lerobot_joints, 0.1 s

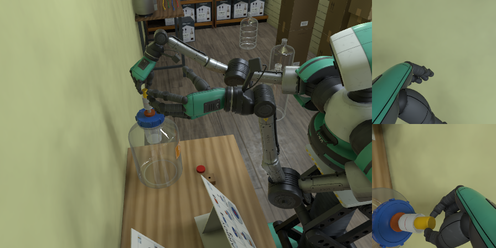R joints 87 28 -23 45 44 -91 -49, 669 -377 1181, 12 -28 -95, 76 64 -10, 11, tips 14 29 124, 15 64 125, 7 45 62, -10 43 56, -22 42 51. L joints 58 -20 -9 113 -8 -76 99, 567 31 1432, 64 -75 16, -77 -63 13, 96, tips 15 12 123, 21 -106 124, 4 -106 125, -13 -107 122, -28 -104 102. Torso joints 301. Base. Camera 571 617 1763, -5 -78 -62, -99 11 -7
{"right_j1.pos": 87.3, "right_j2.pos": 28.4, "right_j3.pos": -22.6, "right_j4.pos": 44.7, "right_j5.pos": 44.3, "right_j6.pos": -91.0, "right_j7.pos": -49.2, "right_grip.pos": 11, "right_thumb_x.pos": 14.3, "right_thumb_y.pos": 28.8, "right_thumb_z.pos": 123.7, "right_index_x.pos": 15.2, "right_index_y.pos": 63.5, "right_index_z.pos": 125.5, "right_middle_x.pos": 6.7, "right_middle_y.pos": 45.4, "right_middle_z.pos": 62.3, "right_ring_x.pos": -9.9, "right_ring_y.pos": 43.1, "right_ring_z.pos": 55.7, "right_little_x.pos": -21.8, "right_little_y.pos": 41.7, "right_little_z.pos": 50.6, "left_j1.pos": 57.8, "left_j2.pos": -19.8, "left_j3.pos": -8.7, "left_j4.pos": 112.9, "left_j5.pos": -8.5, "left_j6.pos": -75.7, "left_j7.pos": 98.8, "left_grip.pos": 100, "left_thumb_x.pos": 15.0, "left_thumb_y.pos": 12.0, "left_thumb_z.pos": 123.1, "left_index_x.pos": 21.1, "left_index_y.pos": -105.7, "left_index_z.pos": 124.2, "left_middle_x.pos": 4.0, "left_middle_y.pos": -106.2, "left_middle_z.pos": 125.3, "left_ring_x.pos": -12.6, "left_ring_y.pos": -106.9, "left_ring_z.pos": 121.5, "left_little_x.pos": -28.1, "left_little_y.pos": -104.4, "left_little_z.pos": 102.2, "t1.pos": 301.1, "forward.pos": 0.0, "left.pos": 0.0, "turn_left.pos": 0.0}

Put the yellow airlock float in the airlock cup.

{"right_j1.pos": 85.6, "right_j2.pos": 28.7, "right_j3.pos": -22.4, "right_j4.pos": 45.8, "right_j5.pos": 44.4, "right_j6.pos": -90.6, "right_j7.pos": -49.1, "right_grip.pos": 0, "right_thumb_x.pos": 14.6, "right_thumb_y.pos": 37.7, "right_thumb_z.pos": 121.2, "right_index_x.pos": 16.4, "right_index_y.pos": 54.0, "right_index_z.pos": 123.4, "right_middle_x.pos": 6.7, "right_middle_y.pos": 44.6, "right_middle_z.pos": 62.9, "right_ring_x.pos": -10.0, "right_ring_y.pos": 43.4, "right_ring_z.pos": 55.6, "right_little_x.pos": -21.0, "right_little_y.pos": 40.9, "right_little_z.pos": 51.3, "left_j1.pos": 57.8, "left_j2.pos": -19.8, "left_j3.pos": -8.7, "left_j4.pos": 112.9, "left_j5.pos": -8.4, "left_j6.pos": -75.7, "left_j7.pos": 98.8, "left_grip.pos": 100, "left_thumb_x.pos": 15.0, "left_thumb_y.pos": 11.9, "left_thumb_z.pos": 123.1, "left_index_x.pos": 21.1, "left_index_y.pos": -105.6, "left_index_z.pos": 124.2, "left_middle_x.pos": 4.0, "left_middle_y.pos": -106.2, "left_middle_z.pos": 125.3, "left_ring_x.pos": -12.6, "left_ring_y.pos": -106.9, "left_ring_z.pos": 121.5, "left_little_x.pos": -28.2, "left_little_y.pos": -104.4, "left_little_z.pos": 102.2, "t1.pos": 301.1, "forward.pos": 0.0, "left.pos": 0.0, "turn_left.pos": 0.0}
